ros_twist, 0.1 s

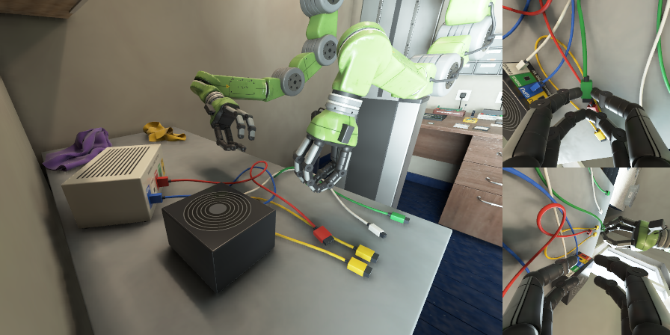R 544 -109 144, 19 86 -47, -26 51 82, 23, tips 18 -20 146, 18 20 146, -18 20 146, -18 -20 146. L 526 99 95, 21 -14 -97, -81 53 -25, 10, tips 19 13 145, 18 -13 145, -18 -5 145, -18 4 145. Base. Camera 913 319 325, -62 -66 -41, -72 69 -2

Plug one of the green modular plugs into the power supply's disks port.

right_twist: {linear: {x: -0.008, y: 0.034, z: -0.021}, angular: {x: 0.22, y: 0.11, z: 0.06}}
right_gripper: {position: 0.024}
right_thumb: {thumb_x: 0.000, thumb_y: 0.000, thumb_z: 0.000}
right_index: {index_x: 0.000, index_y: 0.000, index_z: 0.000}
right_middle: {middle_x: 0.000, middle_y: 0.000, middle_z: 0.000}
right_ring: {ring_x: 0.000, ring_y: 0.000, ring_z: 0.000}
left_twist: {linear: {x: 0.114, y: -0.198, z: 0.063}, angular: {x: -0.15, y: -0.38, z: -0.71}}
left_gripper: {position: 0.000}
left_thumb: {thumb_x: 0.000, thumb_y: 0.000, thumb_z: 0.000}
left_index: {index_x: 0.000, index_y: 0.000, index_z: 0.000}
left_middle: {middle_x: 0.000, middle_y: 0.000, middle_z: 0.000}
left_ring: {ring_x: 0.000, ring_y: 0.000, ring_z: 0.000}
cmd_vel: {linear: {x: 0.000, y: 0.000}, angular: {z: 0.00}}
